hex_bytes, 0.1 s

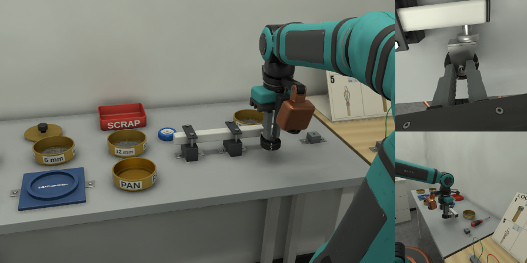R 194 498 964, 0 100 0, 93 0 37, 16. Camera 576, 1 46 89, 100 -2 0

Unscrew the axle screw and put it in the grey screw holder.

7FF7FA7FF7FE7FD7F1FFF
